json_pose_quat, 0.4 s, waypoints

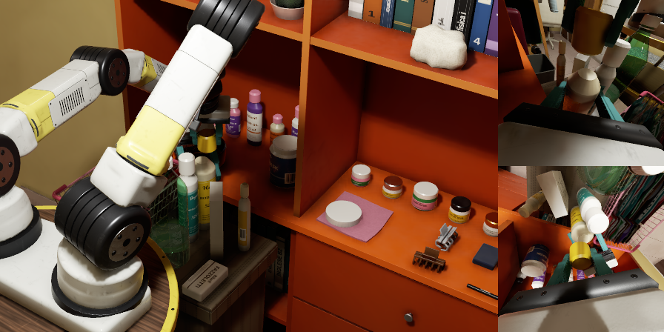R 621 25 914, 35 23 -91, -54 84 0, 43. L 616 37 802, -59 -68 -42, -76 66 0, 63. Camera -690 -947 1954, 69 45 -57, 55 -83 1
{"right": {"position": [0.621, 0.025, 0.914], "rotation": [0.208, -0.275, 0.937, 0.062], "gripper": 0.043}, "left": {"position": [0.616, 0.037, 0.802], "rotation": [0.489, 0.351, -0.767, 0.222], "gripper": 0.063}}

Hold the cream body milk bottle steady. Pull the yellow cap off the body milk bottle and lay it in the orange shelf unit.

{"right": {"position": [0.629, -0.059, 0.905], "rotation": [0.205, -0.194, 0.959, 0.041], "gripper": 0.033}, "left": {"position": [0.615, 0.037, 0.802], "rotation": [0.490, 0.351, -0.767, 0.221], "gripper": 0.074}}
